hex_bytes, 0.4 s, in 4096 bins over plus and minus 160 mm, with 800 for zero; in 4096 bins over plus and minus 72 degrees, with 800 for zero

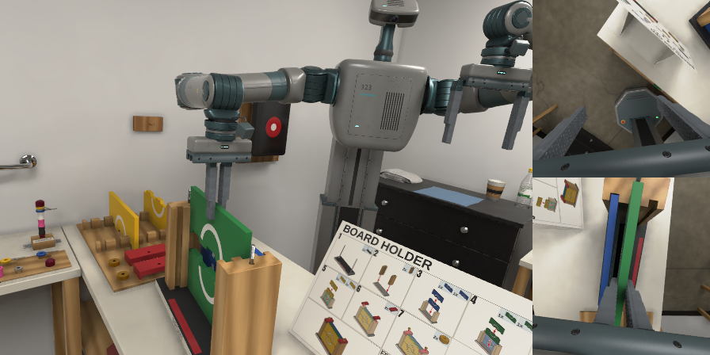R -86 262 690, 0 100 0, -86 0 -52, 14. L 501 55 769, 0 100 0, -100 0 6, 128. Base. Camera 551, 2 24 97, 100 -10 0

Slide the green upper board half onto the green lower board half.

8078089B1800800800FFF800800800800800800000800800800
